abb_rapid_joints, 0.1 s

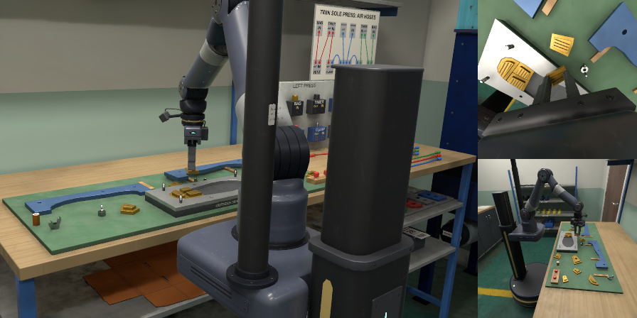R joints 13 40 84 1 55 -71, 520 -105 95, 0 1 -100, 84 -54 0, 27. Torso joints 522. Base. Camera -617 653 457, 75 -62 -24, -63 -78 4
MoveAbsJ [13.2,40.2,84.5,0.6,55.4,-70.9], vmax, fine, tool0;
g_MoveTo 27.4;
Set_torso [522.0];
Set_base [0.0,0.0,0.0];

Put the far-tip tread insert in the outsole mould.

MoveAbsJ [20.4,39.0,87.3,-0.1,53.8,-86.8], vmax, fine, tool0;
g_MoveTo 16.1;
Set_base [0.1,-0.1,0.0];
